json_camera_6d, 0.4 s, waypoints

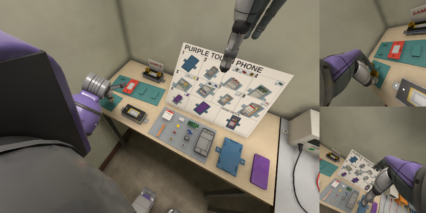R 134 -109 243, 0 56 83, 50 -72 48, 96, tips 15 -12 123, 21 106 124, 4 106 125, -13 107 122. L -240 -42 659, -1 55 83, 45 74 -49, 10, tips 15 -29 124, 16 -65 126, 7 -44 63, -10 -42 57. Base. Head 30 56. Camera 600, 0 -56 -83
{"right": {"position": [0.134, -0.109, 0.243], "rotation": [-0.867, -0.414, 0.279, 0.499, -0.720, 0.482], "gripper": 0.096, "thumb": [0.015, -0.012, 0.123], "index": [0.021, 0.106, 0.124], "middle": [0.004, 0.106, 0.125], "ring": [-0.013, 0.107, 0.122]}, "left": {"position": [-0.240, -0.042, 0.659], "rotation": [0.891, -0.375, 0.257, 0.455, 0.745, -0.488], "gripper": 0.010, "thumb": [0.015, -0.029, 0.124], "index": [0.016, -0.065, 0.126], "middle": [0.007, -0.044, 0.063], "ring": [-0.010, -0.042, 0.057]}, "base": [0.000, 0.000, 0.000], "head": [0.522, 0.982]}

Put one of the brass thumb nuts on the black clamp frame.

{"right": {"position": [0.134, -0.109, 0.243], "rotation": [-0.866, -0.418, 0.275, 0.500, -0.721, 0.479], "gripper": 0.096, "thumb": [0.015, -0.012, 0.123], "index": [0.021, 0.106, 0.124], "middle": [0.004, 0.106, 0.125], "ring": [-0.013, 0.107, 0.122]}, "left": {"position": [-0.148, -0.004, 0.633], "rotation": [0.920, -0.325, 0.219, 0.392, 0.765, -0.511], "gripper": 0.000, "thumb": [0.017, -0.046, 0.119], "index": [0.018, -0.048, 0.120], "middle": [0.007, -0.044, 0.063], "ring": [-0.010, -0.042, 0.056]}, "base": [0.000, 0.000, 0.000], "head": [0.522, 0.980]}
